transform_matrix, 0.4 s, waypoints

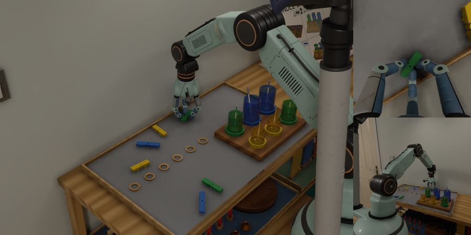R 583 -76 28, 0 -1 -100, 95 31 0, 17, tips 0 -20 147, 13 9 146, -11 8 146. Base. Camera -315 882 948, 57 -58 -58, -72 -70 -1
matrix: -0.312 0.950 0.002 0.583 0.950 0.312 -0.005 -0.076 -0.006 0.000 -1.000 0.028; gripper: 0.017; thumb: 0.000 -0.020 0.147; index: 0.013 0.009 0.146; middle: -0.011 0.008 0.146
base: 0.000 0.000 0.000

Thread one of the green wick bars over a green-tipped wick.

matrix: -0.295 0.955 0.002 0.579 0.955 0.295 -0.005 -0.078 -0.006 0.000 -1.000 0.073; gripper: 0.002; thumb: 0.000 -0.015 0.145; index: 0.013 0.006 0.146; middle: -0.010 0.005 0.145
